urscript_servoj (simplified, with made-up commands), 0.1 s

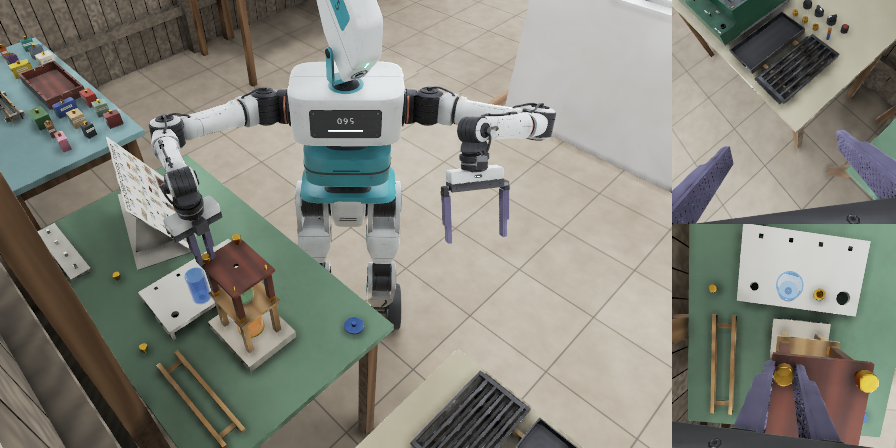R joints 103 53 -90 80 96 -102 165, 514 -358 1062, 0 0 -100, -68 74 0, 23. L joints 102 68 -76 118 80 -95 57, 490 332 1130, 49 9 -87, 17 -98 0, 128. Torso joints 389. Base. Camera 1415 47 2112, -70 -5 -72, -4 100 -3
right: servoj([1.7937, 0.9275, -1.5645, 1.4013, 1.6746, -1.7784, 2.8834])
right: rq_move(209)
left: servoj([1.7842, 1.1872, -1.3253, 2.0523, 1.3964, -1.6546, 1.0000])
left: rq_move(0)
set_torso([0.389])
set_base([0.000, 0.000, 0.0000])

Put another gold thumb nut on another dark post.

right: servoj([1.7869, 0.9280, -1.5682, 1.4012, 1.6737, -1.7742, 2.8823])
right: rq_move(189)
left: servoj([1.7847, 1.1862, -1.3252, 2.0511, 1.3966, -1.6552, 0.9997])
set_base([0.000, 0.000, 0.0001])
